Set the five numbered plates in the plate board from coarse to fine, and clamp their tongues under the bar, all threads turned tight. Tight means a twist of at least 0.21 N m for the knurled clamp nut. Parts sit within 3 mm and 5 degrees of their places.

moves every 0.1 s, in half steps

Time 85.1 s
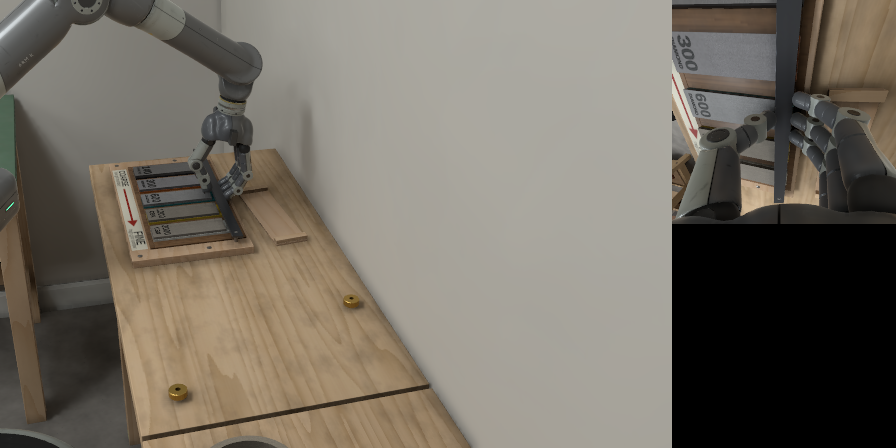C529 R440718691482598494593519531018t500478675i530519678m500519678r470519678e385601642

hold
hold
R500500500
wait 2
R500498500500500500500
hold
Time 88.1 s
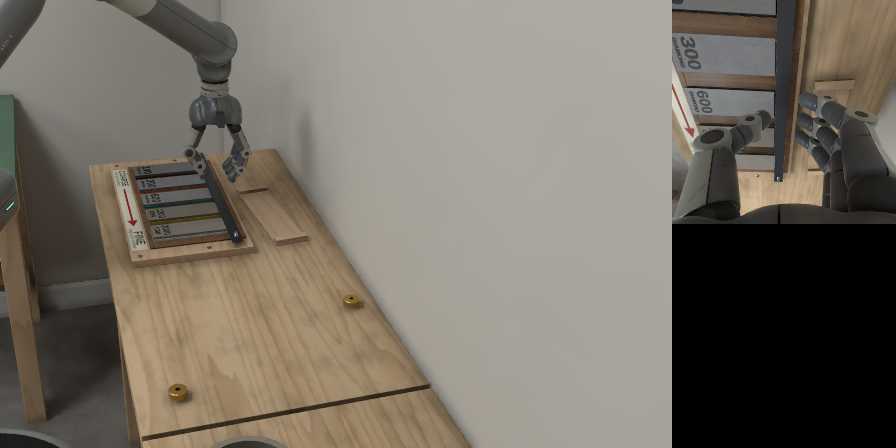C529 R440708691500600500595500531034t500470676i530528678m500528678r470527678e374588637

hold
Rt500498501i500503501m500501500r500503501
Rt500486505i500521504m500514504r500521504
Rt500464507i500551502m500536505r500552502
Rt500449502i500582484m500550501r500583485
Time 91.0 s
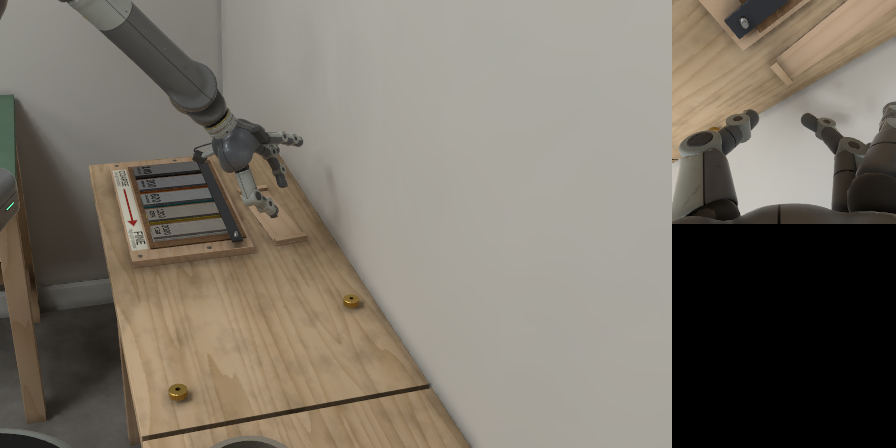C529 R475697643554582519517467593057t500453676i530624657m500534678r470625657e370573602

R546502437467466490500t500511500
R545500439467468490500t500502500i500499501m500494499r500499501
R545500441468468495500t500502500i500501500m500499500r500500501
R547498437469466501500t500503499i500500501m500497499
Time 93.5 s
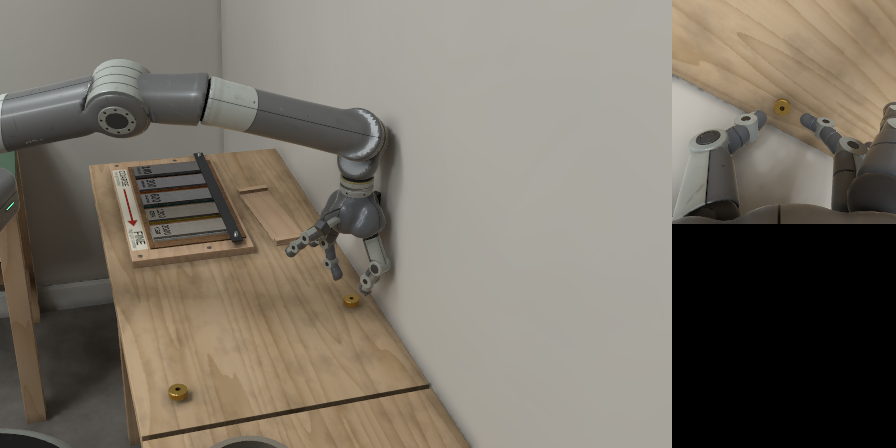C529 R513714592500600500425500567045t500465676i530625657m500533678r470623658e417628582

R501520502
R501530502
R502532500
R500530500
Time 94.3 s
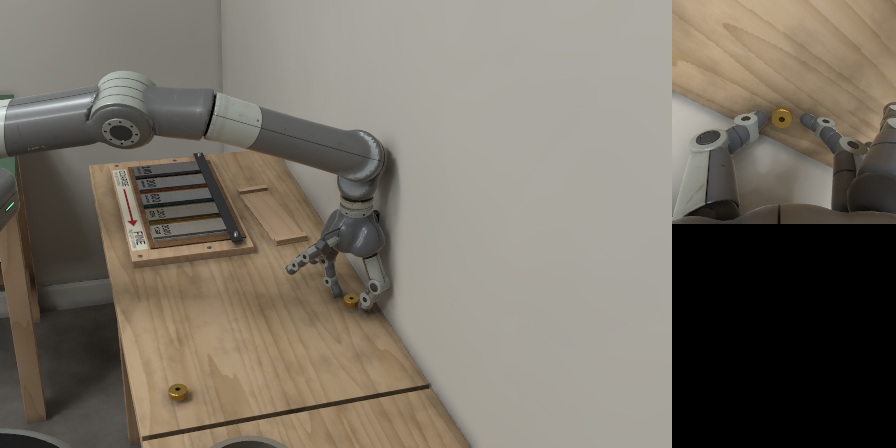C529 R514724593500600500426500567045t500465676i530625657m500533678r470623658e418633582

hold
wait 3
Rt500505500m500495500
hold
Rt500505500m500495500
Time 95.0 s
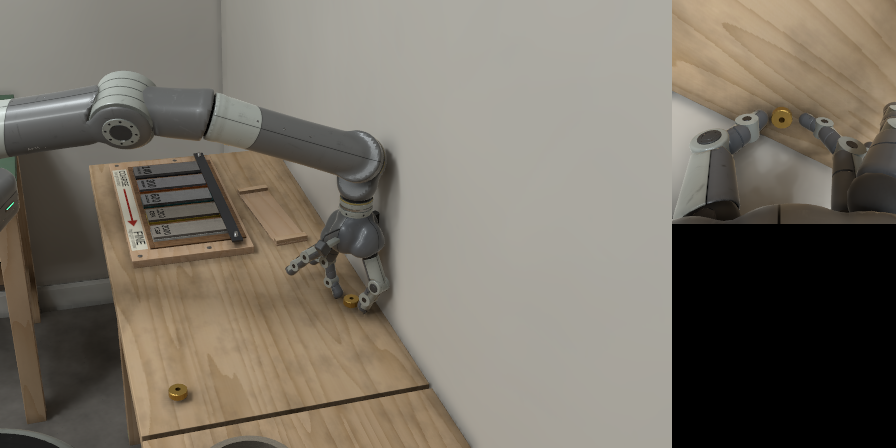C529 R514724593500600500425500567039t500467676i530625657m500530678r470623658e418633582

Rt500505500m500495500
Rt500505500m500495500
Rt500505500m500495500
Rt500505500m500495500
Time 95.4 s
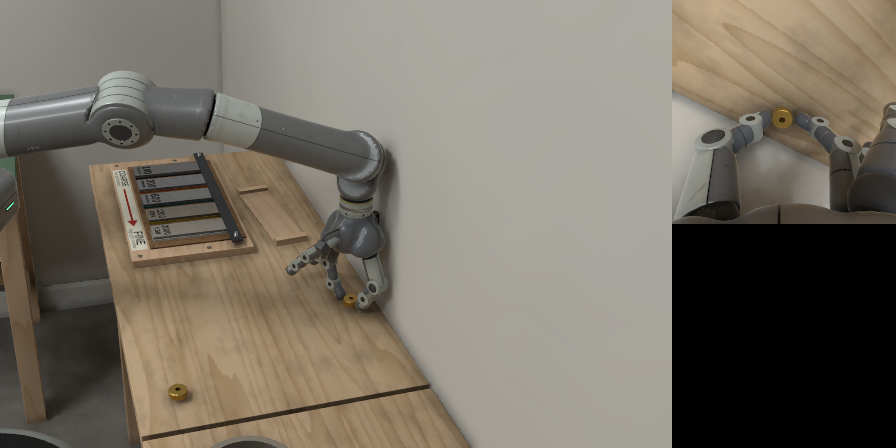C529 R514724593500600500425500567030t500471676i530625657m500524678r470623658e418633582

Rt500505500m500495500
Rt500501500m500495500
Rt500504499i500499501m500494498r500500499
Rt500509497i500494505m500487495r500497503
Rt500513495i500493506m500483492r500493506
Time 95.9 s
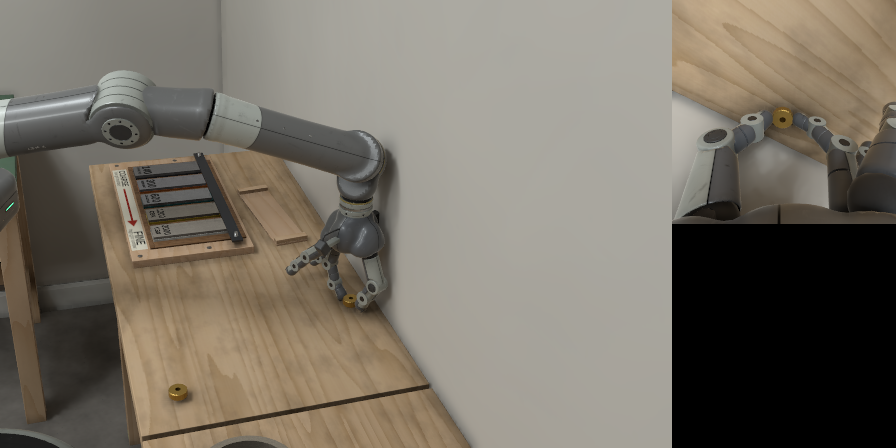C529 R514724593500600500425500567025t500473676i530624657m500521678r470622660e418633582

R498494501i500492506m500484493r500492506
R498476501t500513496i500492506m500483494r500491507
R493454504499496494500i500492506r500493505
R483440510501490488500i500492505r500493505
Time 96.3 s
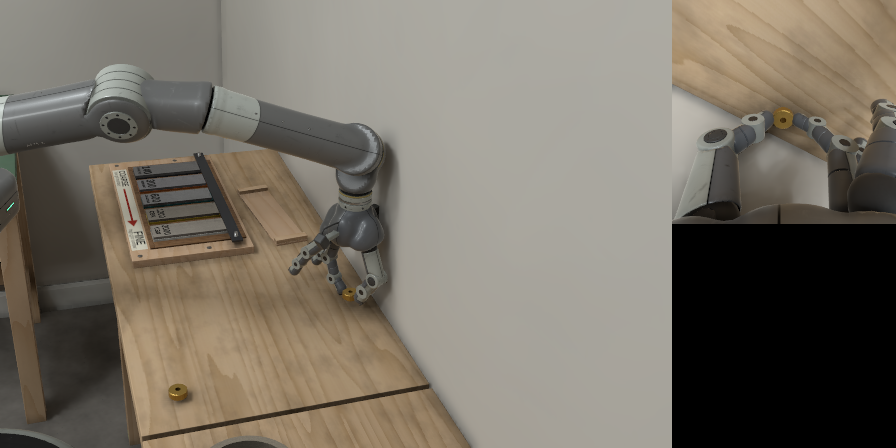C529 R513720593502600500425501566023t500475675i530613666m500521678r470612668e416628581

R474438516500486482500i500492505m500482493r500496503
R471454520499486477500i500492505m500481493r500497502
R468468523500486475500i500492505r500499500
R465474525500486475500i500492505
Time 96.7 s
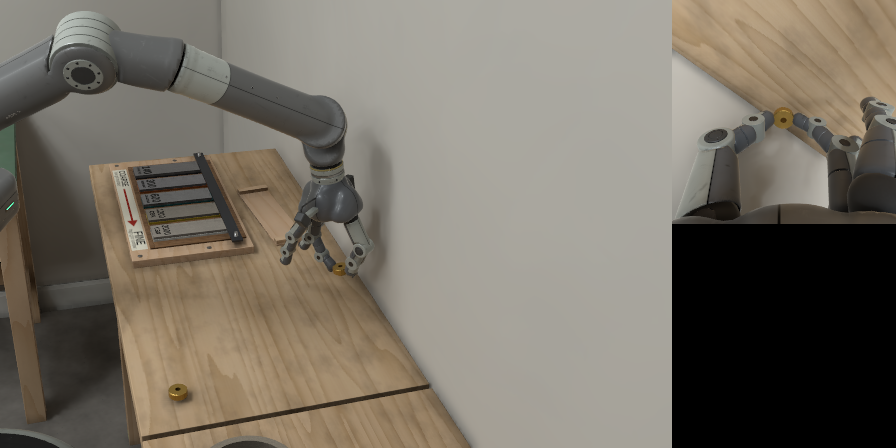C529 R507709598518598500419515557023t500475675i530604672m500521678r470606672e405606576

R464476524498484473500i500492504
R456480531499482467500
R449484535498480465500
R444486538496478466500i500497501e436436520
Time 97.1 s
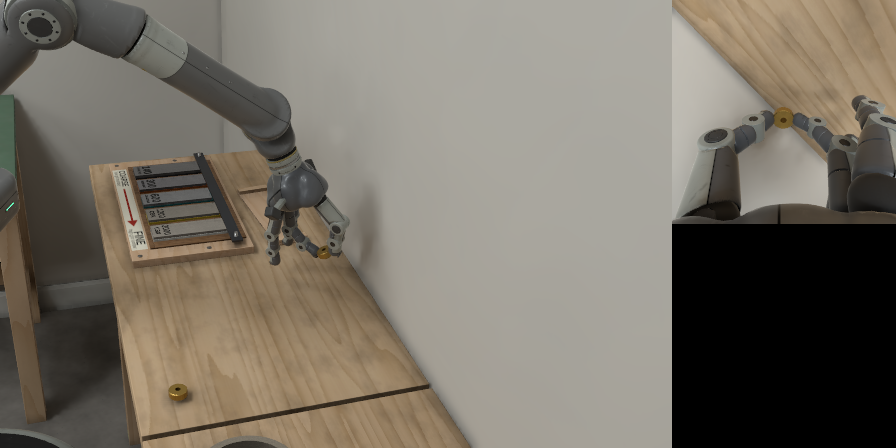C529 R498705604542591503419536546023t500475675i530596676m500521678r470602674e390589576

R443492544494474472500e445446534
R443496544493474478500
R439496550492472490500
R432496556488468506500
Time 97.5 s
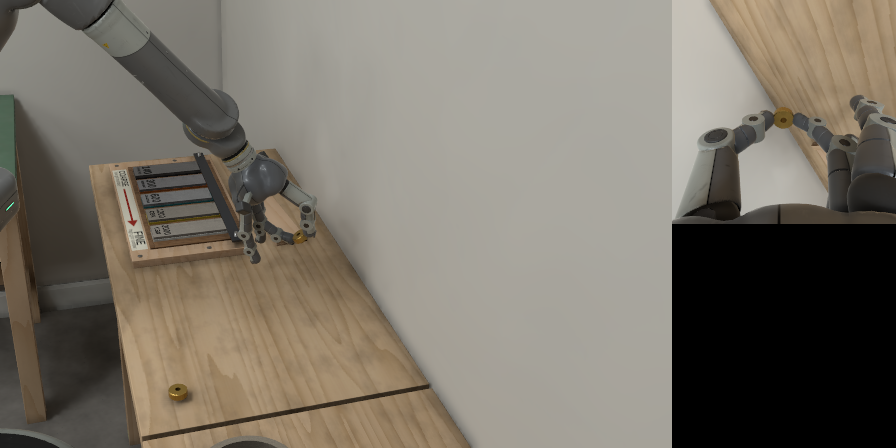C529 R485703615555583508419552526023t500475675i530594676m500521678r470602674e379578586

R432500552485468519500
R436504553483468529500
R437504557484470535500
R432506562485470540500
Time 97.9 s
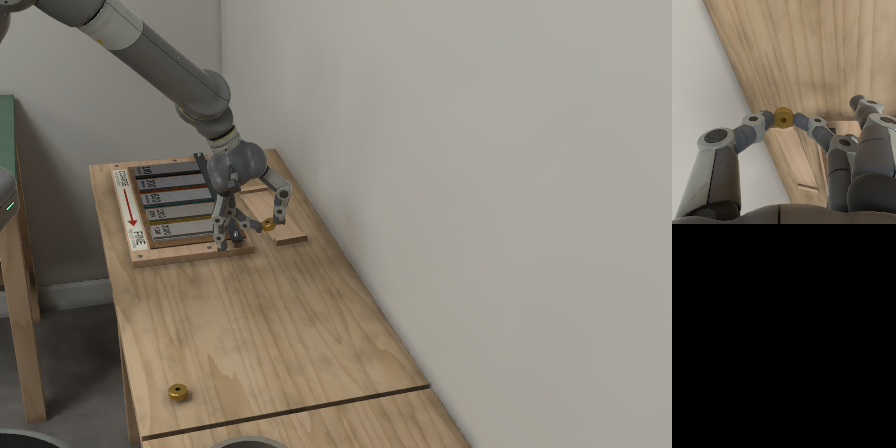C529 R472704625540591509409540503023t500475675i530594676m500521678r470601674e379579579

R427514565484470541500
R435524559486476532500
R448532545492484519500
R467530527498490510500
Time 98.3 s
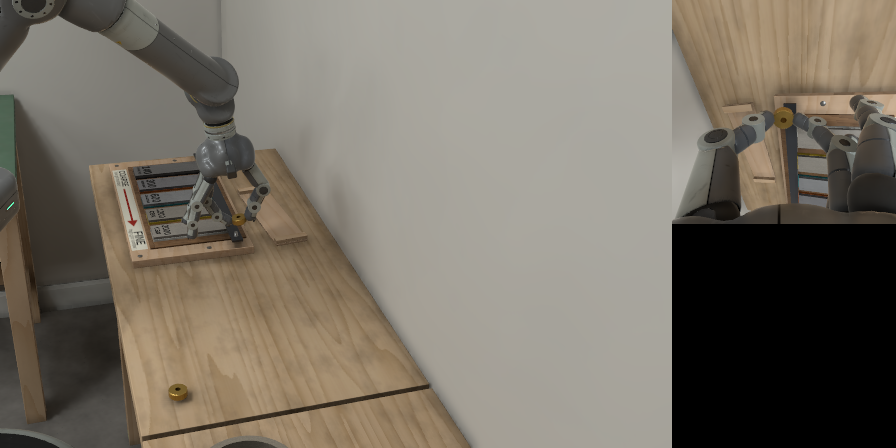C529 R455709639515599503403515480023t500475675i530594676m500521678r470601674e386583582

R485528513
R495518503
R498506501
hold
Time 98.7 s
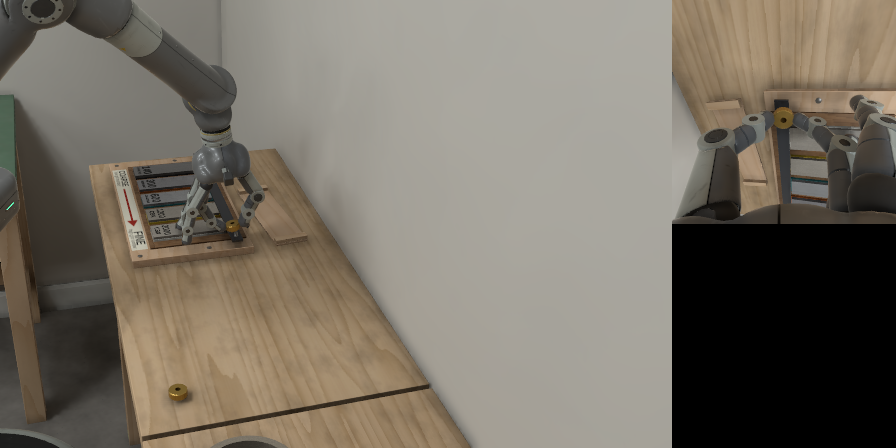C529 R453713641513599503403514478023t500475675i530594676m500521678r470601674e388585583

hold
hold
R503504503499500498500
R505506503
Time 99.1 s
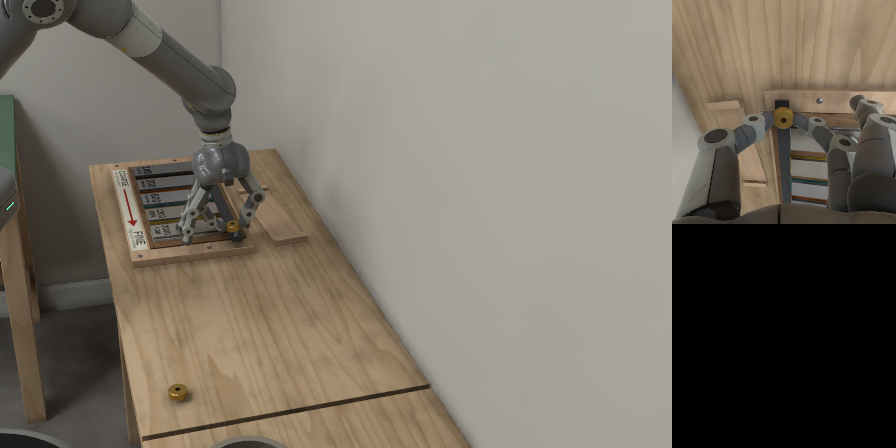C529 R454714641514599503404514478023t500475675i530594676m500521678r470601674e388585583

R503506503
R502506500
hold
R502502500
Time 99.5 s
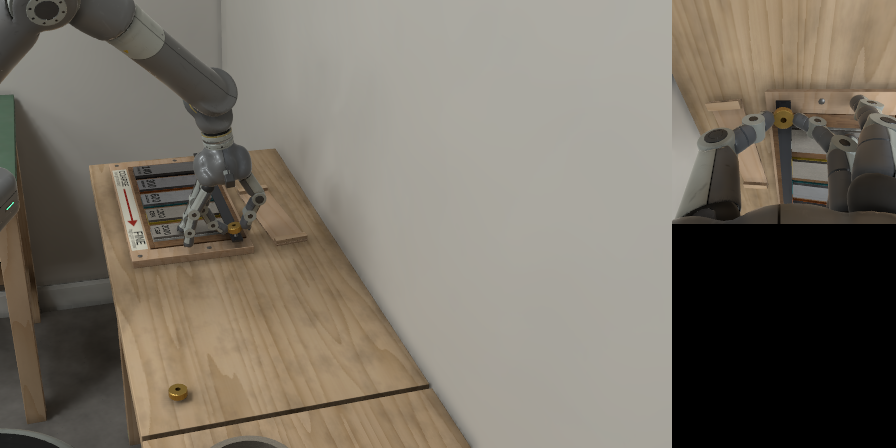C529 R454715641514599503403514478023t500475675i530594676m500521678r470602674e389586584

hold
R502502499
hold
R502502500
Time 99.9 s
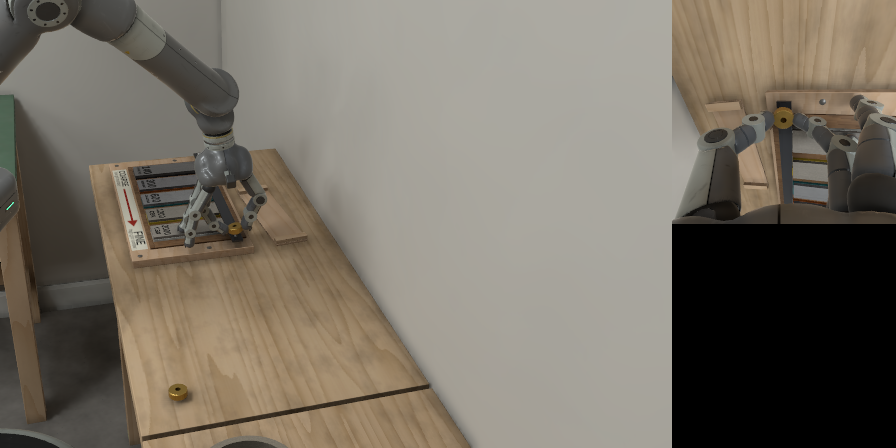C529 R454715641513599503403514478023t500475675i530594676m500521678r470603674e389586584

R504502501499500506500
R504502499497500514500
R506502501496500516500
R504502501496500516500
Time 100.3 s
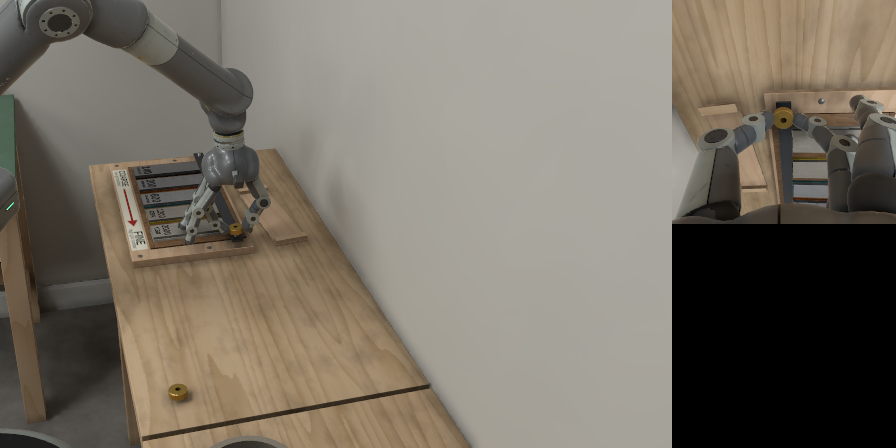C529 R455715641505600501403505478023t500475676i530594676m500521678r470602674e393590584

hold
hold
R500500500500500500500
hold
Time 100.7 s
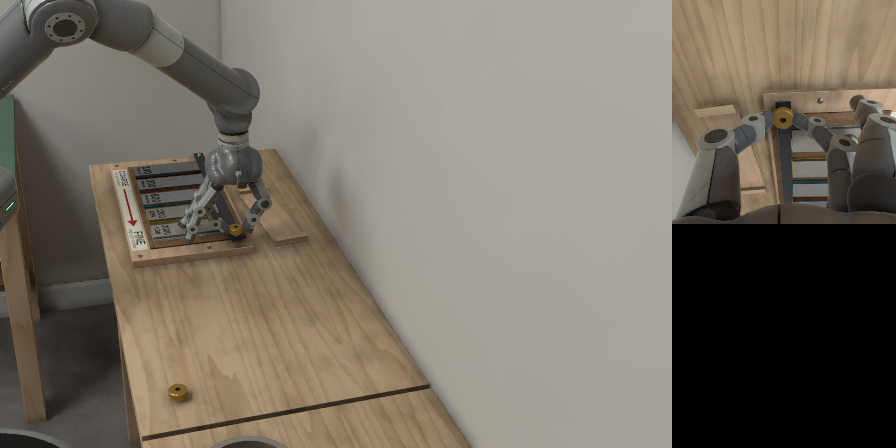C529 R455715641501600500403501478023t500474676i530594676m500521678r470602674e395592584

hold
R502500500500524500500
R502500500500550500500
R502500500500576500500
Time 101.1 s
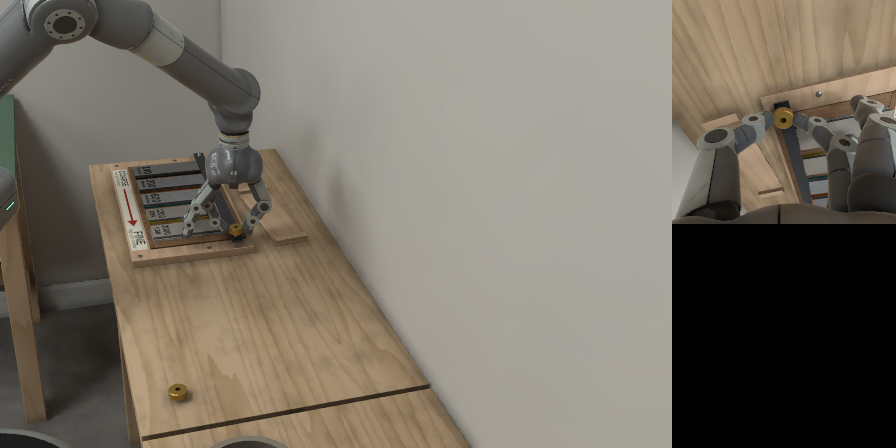C529 R455716641500600500400500504023t500474676i530594676m500521678r470602674e395591586

R502500500500596500500e494492519
R502500500500602500500
R502500500500604498500
R502500500500604498500
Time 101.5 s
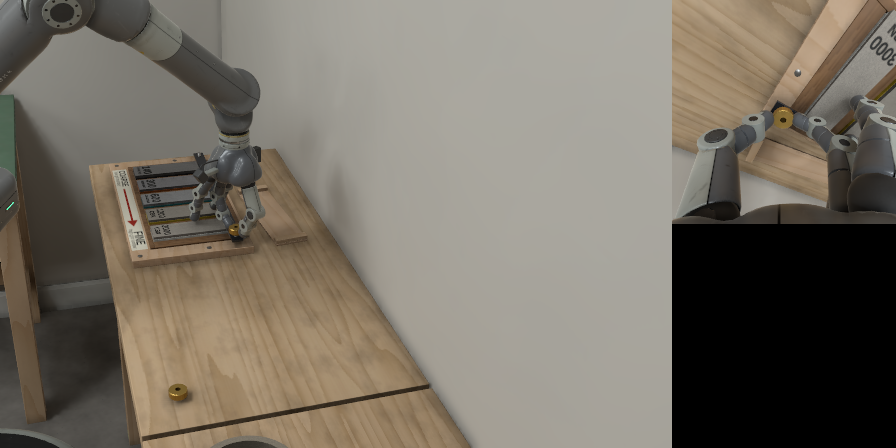C529 R455716642501600500433500575023t500475676i530594676m500521678r470602674e393589591

R502500500500604500500
R502500500500604500500
R500500500500604500500
R500500500500602500500
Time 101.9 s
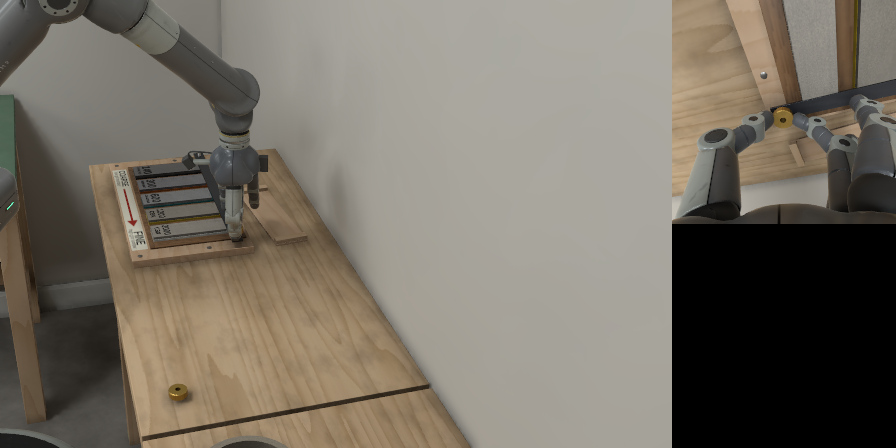C529 R456716642500600500508500600023t500474676i530594676m500521678r470602674e390587597

R500500500500602500500
R500500500500604500500
R500500500500606500500
R500500500500608500500
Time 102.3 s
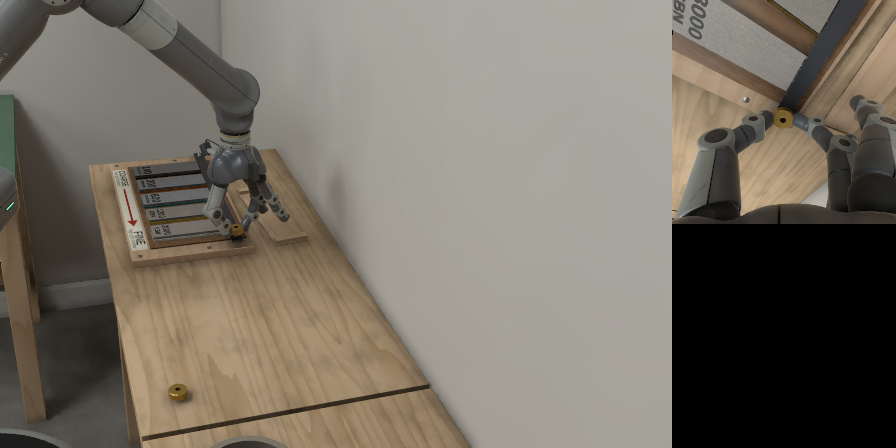C529 R456716641500600500572500570023t500474676i530594676m500521678r470602674e388585604

R500500500500610500500
R500500500500610500500
R500500500500608498500
R500500500500608498500
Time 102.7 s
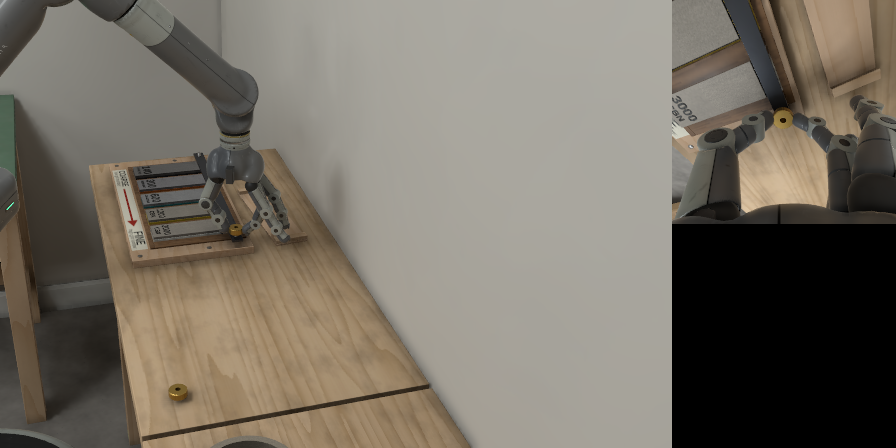C529 R456716641501600500598499481023t500474676i530594676m500521678r470602674e385585611

R500500502500608500500
R500500502500608500500
R500500502500608500500
R500500502500610498500
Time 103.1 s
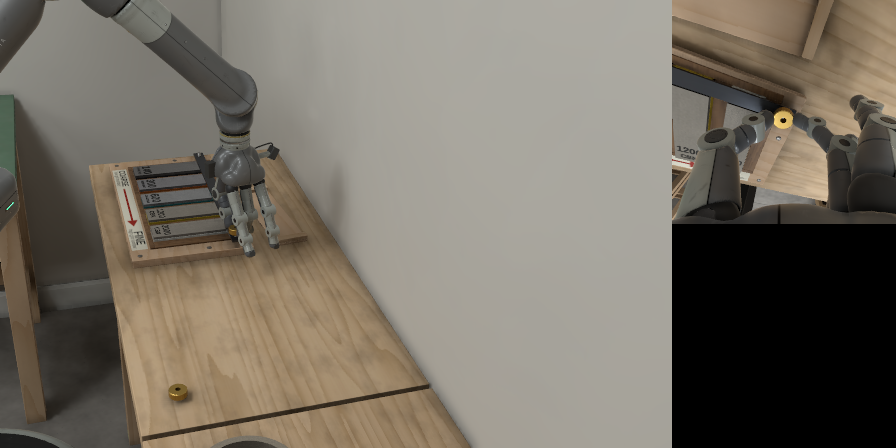C529 R456716641500600500551500414023t500475676i530594676m500521678r470602674e382585618

R500500502500610498500
R501500502500608500500
R501500502500608500500
R501500502500608500500
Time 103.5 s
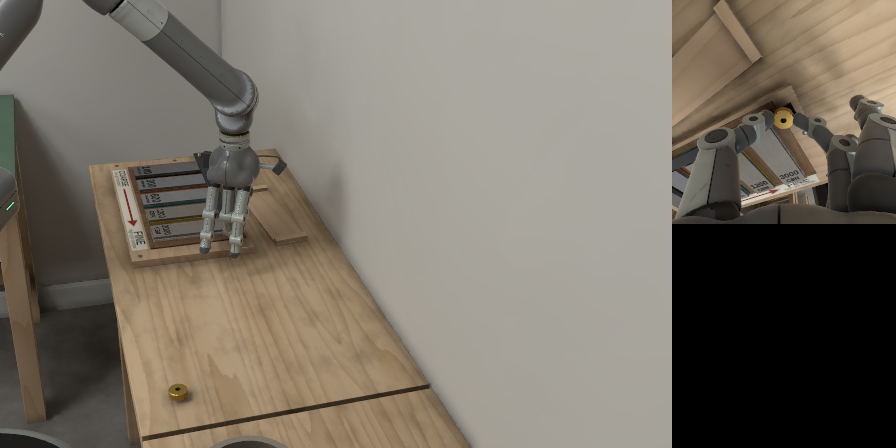C529 R455716641500600500468500405023t500475676i530594676m500522678r470602674e379586626

R501500502500608498500
R502500500500610498500
R500500500500610500500
R502500500500596500500
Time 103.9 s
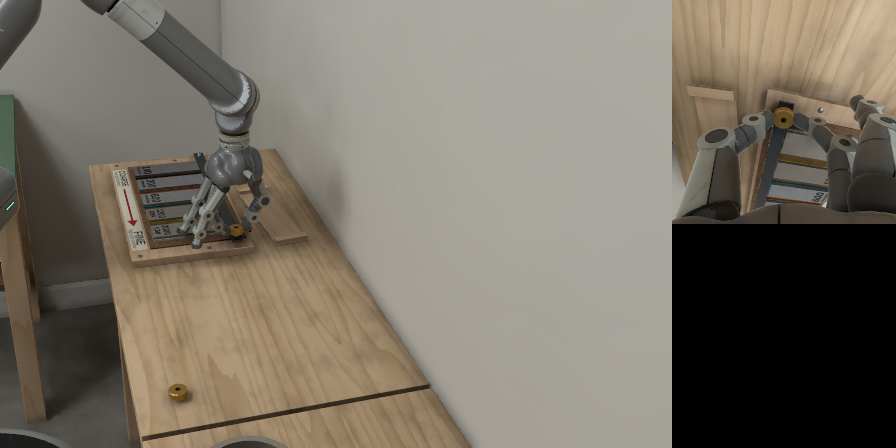C529 R455716641500600500408500460023t500475676i530594676m500522678r470602674e376588635

R502500500500572500500e493510521
R500500500500546500500
hold
hold
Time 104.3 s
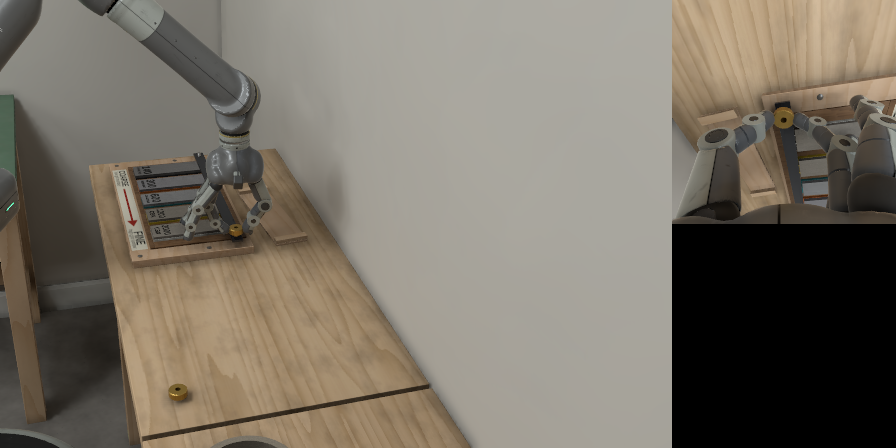C529 R455716641500600500401500488023t500475676i530594676m500522678r470602674e375590638

hold
R502500500500502498500t500505499m500490497r500503498
Rt500499500m500499500r500501500
R500500500500500500500t500498500m500501500
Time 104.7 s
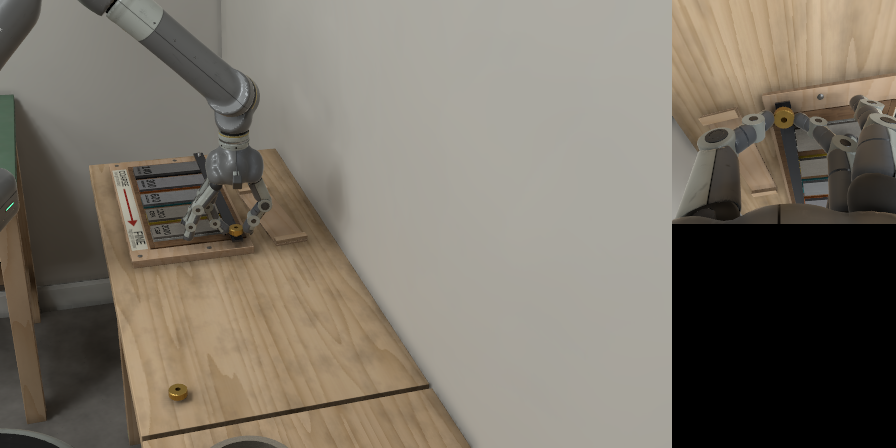C529 R455716641500600500401501489026t500474676i530594676m500523679r470601675e375589638

Rt500497500m500502500
Rt500496500m500503500
Ri500502499m500504500r500501499
Rt500498500i500506497r500504498
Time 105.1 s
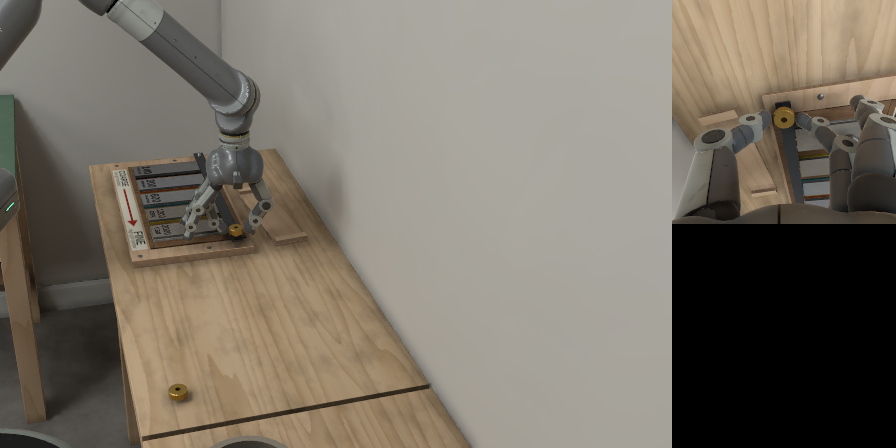C529 R455716641500600500401500489033t500470676i530595676m500527679r470602674e375590638

Ri500517491r500513491
R500500500500486500500i500520488r500517488
R500500500500464500500i500519488r500515489
R500498498500438500500i500514490r500511491
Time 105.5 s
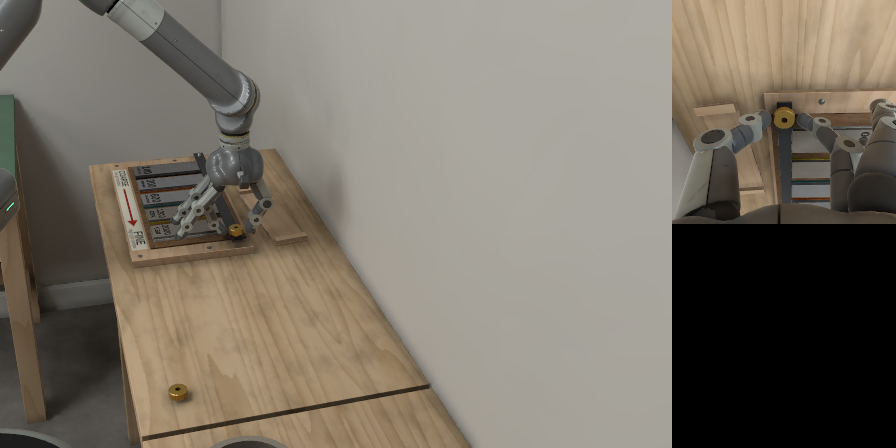C529 R456716641500600500405500469034t500470676i530616663m500528679r470619662e375589637

R500498498500410500500i500509493
R500500498500396500500i500506495r500504497
R500500500500392500500r500504496
R500498500500392500500r500503497
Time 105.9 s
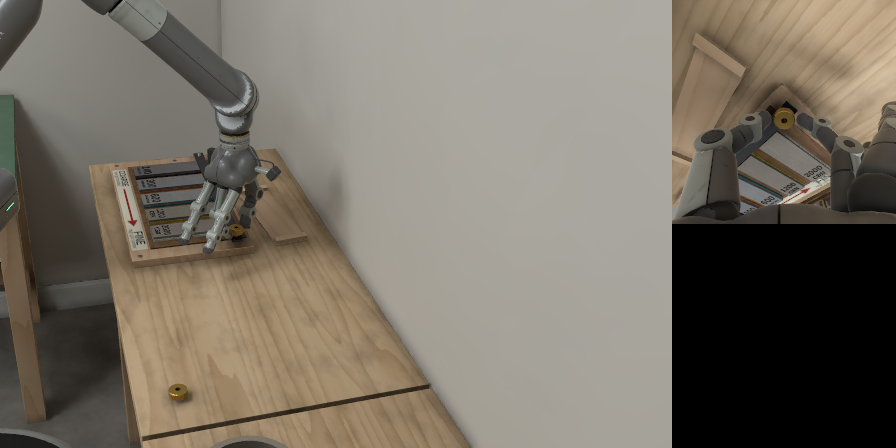C529 R456716641500600500447500415034t500470676i530624658m500528679r470623659e378586629

R500500500500392500500
R500500500500390500500
R500500500500390500500
R500500500500392500500
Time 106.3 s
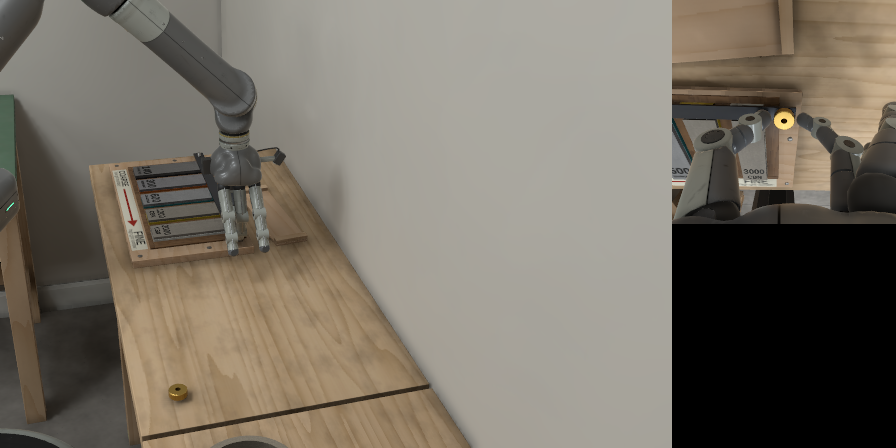C529 R456716641501600500539499408034t500470676i530624657m500528679r470624657e381585621

R500500500500392502500
R500498500500392502500
R502498500500392500500
R500500498500392500500
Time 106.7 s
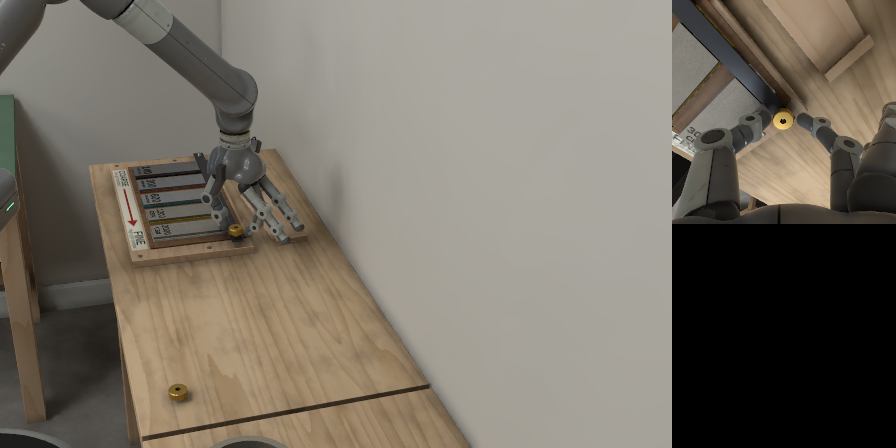C529 R456716642501600500595499469034t500470676i530624657m500528679r470624657e383585614

R500500500500392500500
R500500500500392502500
R500500500500392502500
R500500500500392500500
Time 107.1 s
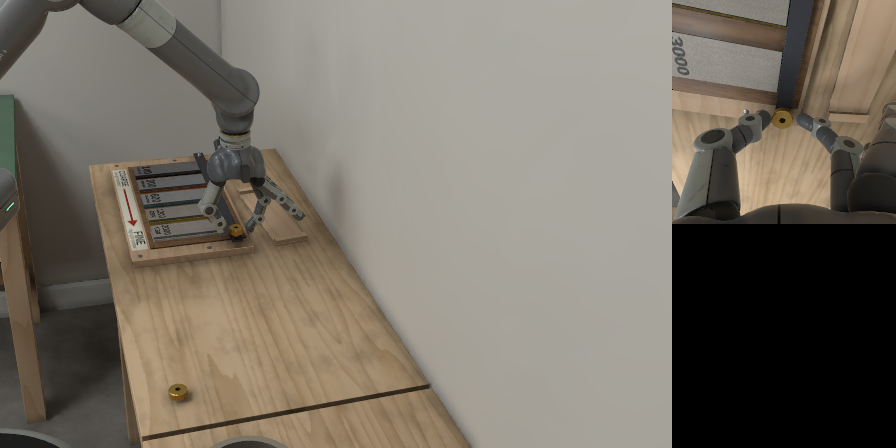C529 R456716642500600500586500551034t500470676i530624657m500528679r470624657e386585607

R498500500500392500500
R498500500500394502500
R500500500500396502500
R500500500500396500500
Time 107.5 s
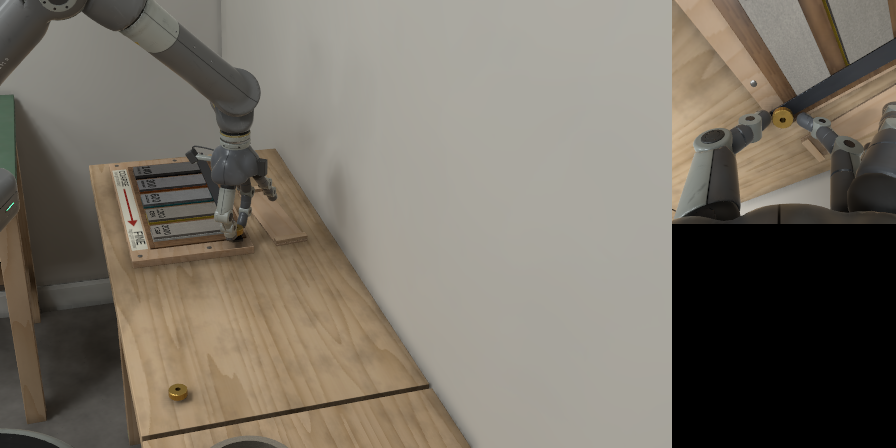C529 R456716642500600500520500598034t500470676i530624657m500528679r470624657e389586600

R500500500500396500500
R500500500500398500500
R500500500500398500500
R498500500500396500500
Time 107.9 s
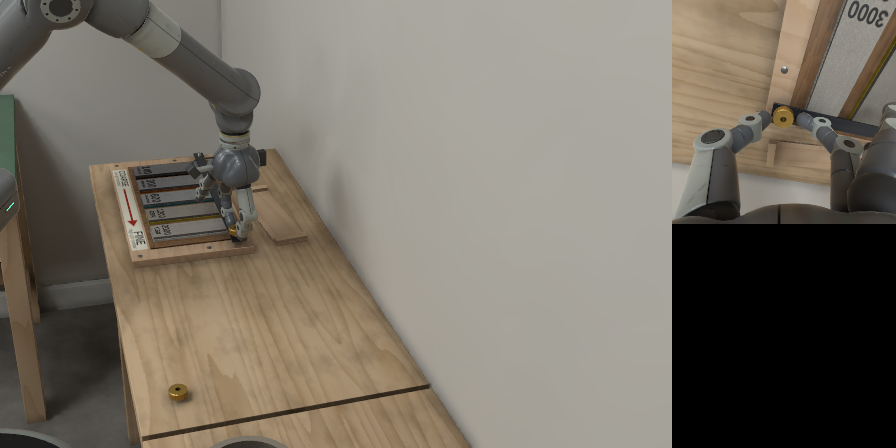C529 R456716642501600500443500582034t500470676i530624657m500528679r470624657e391588594

R498500500500396500500
R500502498500398500500
R500500498500398500500
R500500500500400500500
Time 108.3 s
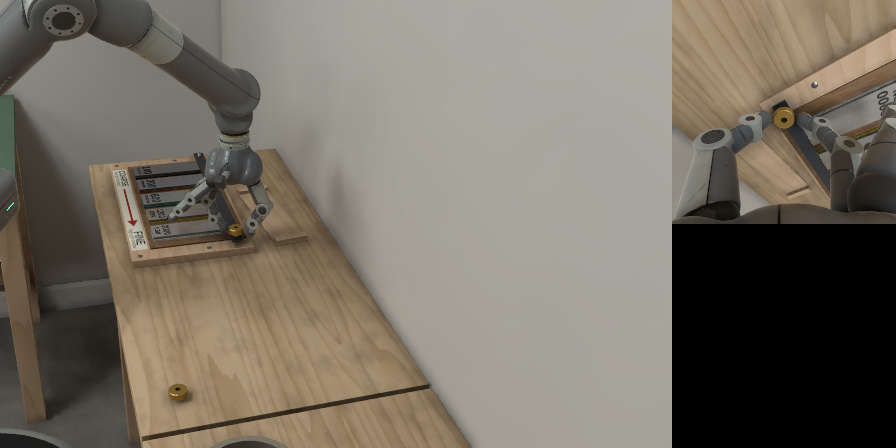C529 R455716641500600500401500515034t500470676i530624657m500528679r470624657e394591587

R500500500500418500500
R502500500500442500500
R500500500500468500500
hold
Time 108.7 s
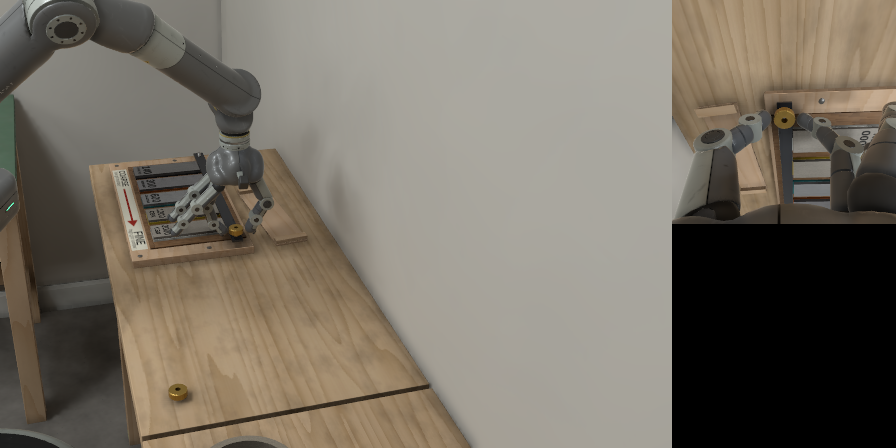C529 R456716641500600500403500477034t500470676i530624657m500528679r470624657e396593584

hold
hold
Rt500506500m500494500
hold
Rm500494500
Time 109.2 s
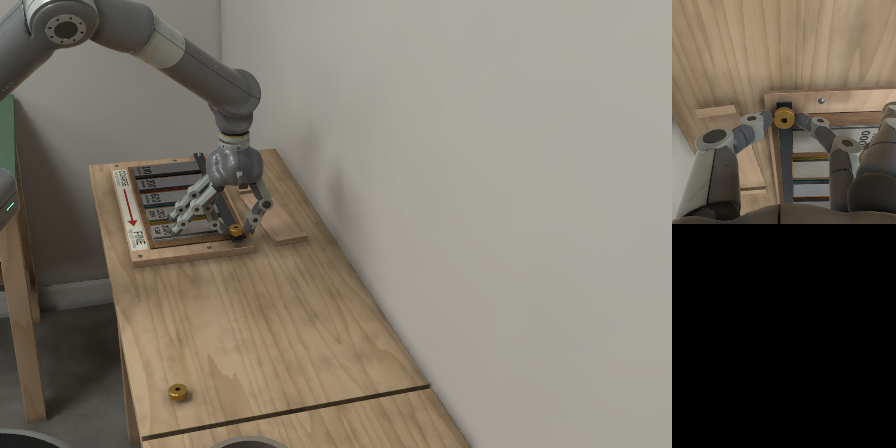C529 R456716641500600500403500478028t500474676i530624657m500525679r470624657e395593584

Rt500502500m500498500
Rt500504498i500499501m500492497r500499501
Rt500509497i500493506m500485495r500493506
Rt500512495m500480492
Ri500492506m500481493r500492506
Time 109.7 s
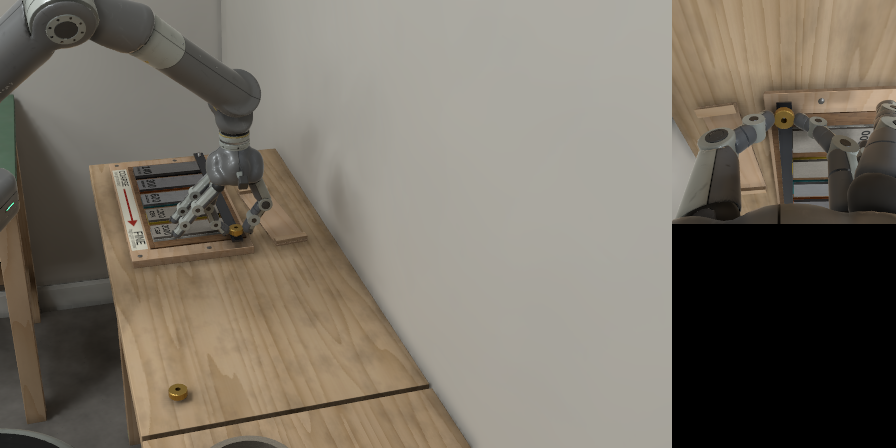C529 R455716641500600500403500478023t500475676i530619662m500522678r470619662e396593584

R500498500500512500500t500512496i500492506r500492506
R500498500500536500500i500492506r500492506e499498504
R500498500500562500500i500492505r500492505
R500498500500586500500i500492505r500492505
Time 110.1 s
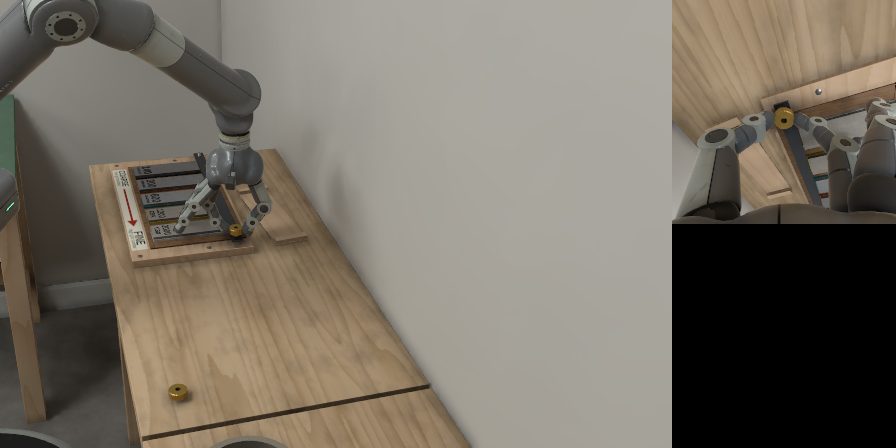C529 R456716641500600500400500505023t500476675i530610668m500522678r470611668e395592585

R500498502500600500500i500492505r500492505
R500498502500604500500i500492505r500492505
R500498500500604500500i500492504r500492505
R500498502500604500500
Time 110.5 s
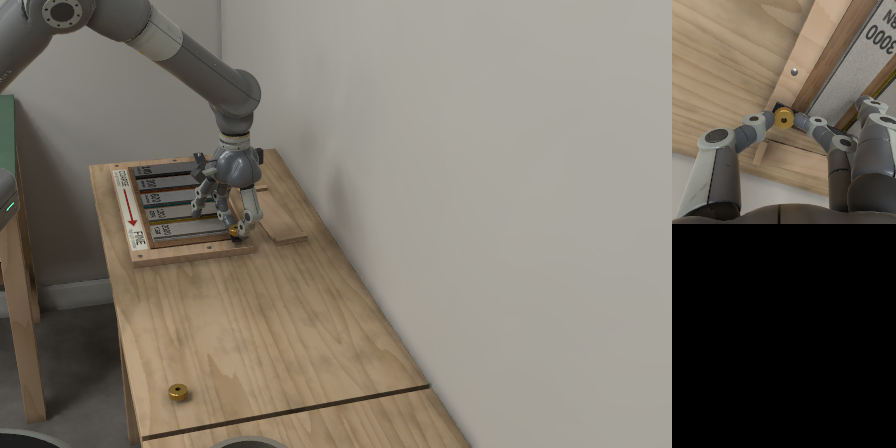C529 R456716641500600500441500581023t500475676i530599675m500522678r470600674e393589591

R500498502500602500500
R500500502500602500500i500496501r500499500
R500500502500604500500
R502498500500604500500
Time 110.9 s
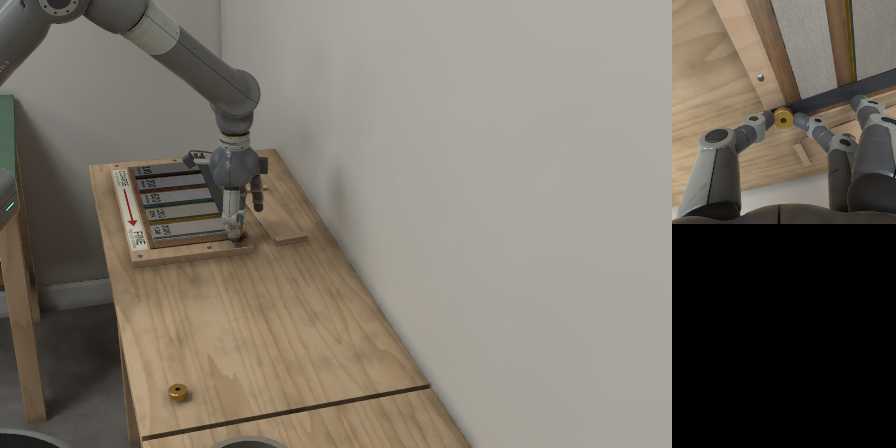C529 R456716641500600500508500600023t500475676i530595676m500522678r470598675e390587598

R502498500500604500500r500498501
R502500500500606500500
R501500502500608500500
R501498502500608498500
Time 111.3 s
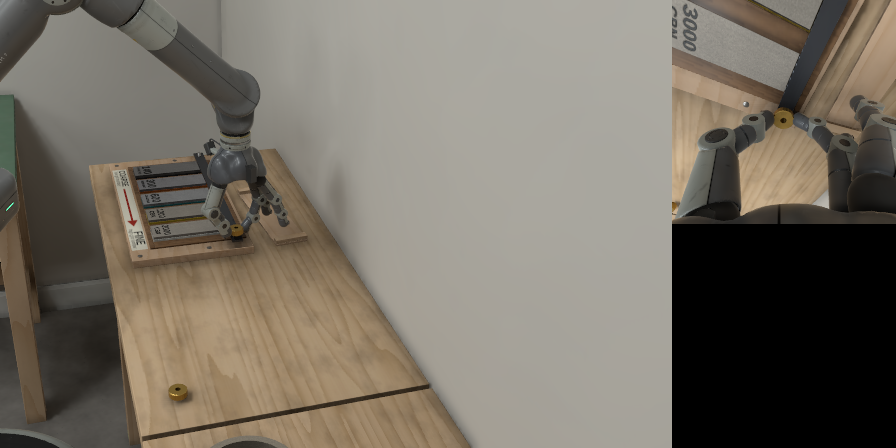C529 R456716641500600500579500561023t500475676i530594676m500522678r470596676e388586604

R500498500500610498500
R500500500500610500500
R502500500500608500500
R500498500500608500500
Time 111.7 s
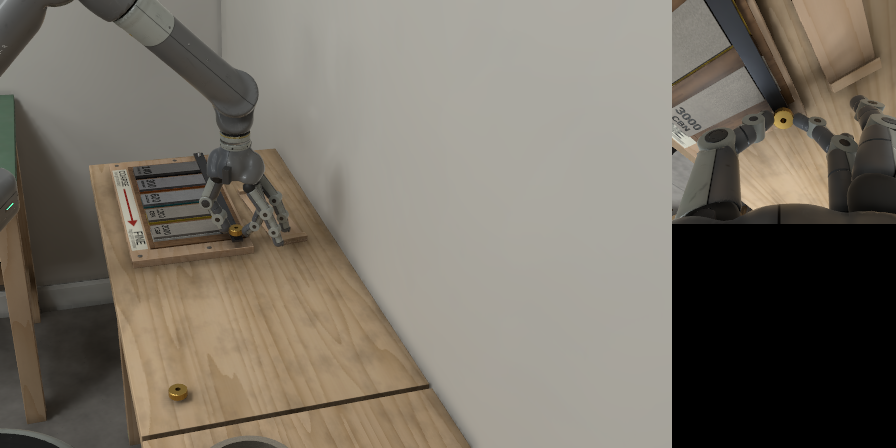C529 R456716641500600500596500470023t500475676i530594676m500522678r470596676e385585612

R500498500500608500500
R500500500500608500500
R500500500500608498500
R500500500500610500500
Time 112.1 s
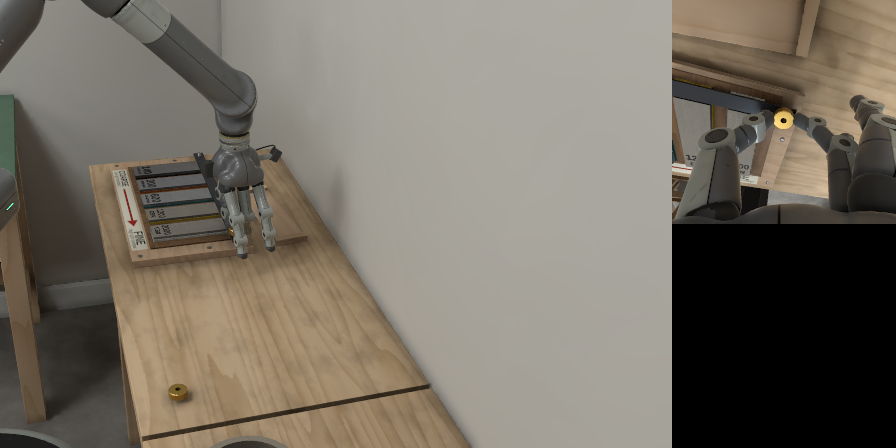C529 R456716641500600500550500414023t500475676i530594676m500522678r470596676e382585619

R502498500500610500500
R502500500500608500500
R500500500500608500500
R500498500498610500500
